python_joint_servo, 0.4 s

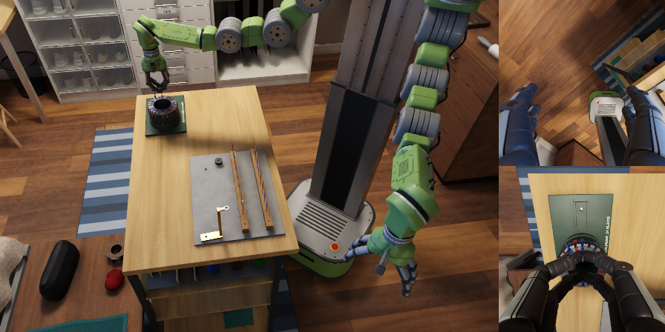R joints 63 37 27 33 139 122 -59, 341 -695 978, 0 3 -100, -70 71 2, 0, tips 19 -4 145, 18 7 145, -18 6 145, -18 -4 145. L joints 14 47 24 36 127 138 -156, 655 346 1077, 0 0 -100, 0 -100 0, 126, tips 18 74 147, 18 -74 147, -18 -74 147, -18 74 147. Torso joints 815. Base. Camera 1185 342 1908, -55 -39 -74, -57 82 0
right.servo_j([1.092, 0.642, 0.473, 0.571, 2.423, 2.122, -1.028])
right.gripper.move(0.000)
right.move_thumb(0.019, -0.004, 0.145)
right.move_index(0.018, 0.007, 0.145)
right.move_middle(-0.018, 0.006, 0.145)
right.move_ring(-0.018, -0.004, 0.145)
left.servo_j([0.241, 0.828, 0.426, 0.624, 2.223, 2.404, -2.726])
left.gripper.move(0.126)
left.move_thumb(0.018, 0.074, 0.147)
left.move_index(0.018, -0.074, 0.147)
left.move_middle(-0.018, -0.074, 0.147)
left.move_ring(-0.018, 0.074, 0.147)
torso.move(0.815)
base.move(0.000, 0.000, 0.000)

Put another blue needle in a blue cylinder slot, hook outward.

right.servo_j([1.092, 0.646, 0.454, 0.572, 2.439, 2.096, -1.013])
right.move_thumb(0.019, -0.001, 0.144)
right.move_index(0.018, 0.003, 0.143)
right.move_middle(-0.018, 0.001, 0.142)
right.move_ring(-0.018, 0.001, 0.143)
left.servo_j([0.241, 0.829, 0.425, 0.624, 2.224, 2.403, -2.726])
